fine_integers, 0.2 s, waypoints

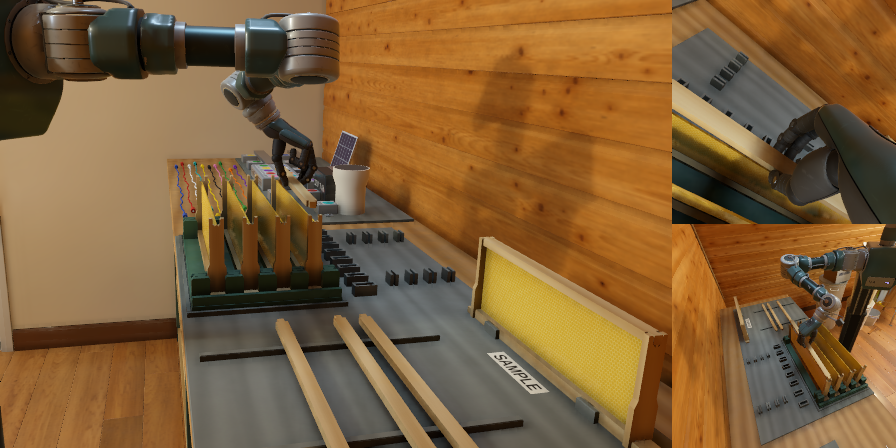R 506 -308 1062, 0 -1 -100, 60 -80 0, 14, tips 15 33 124, 23 62 125, 6 62 125, -10 43 56, -22 41 51. Base. Camera -715 -898 1323, 90 36 -25, 38 -93 3
50580,-30800,106227,29725,9977,-92,1447,1480,3255,12397,2319,6221,12503,550,6183,12519,-972,4348,5558,-2187,4148,5105,0,0,0

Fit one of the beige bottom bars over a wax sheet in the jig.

50557,-30781,106250,29717,9995,-59,0,1678,5541,11492,2175,5139,12130,533,5041,12020,-985,4305,5555,-2124,4080,5142,2,-2,-1
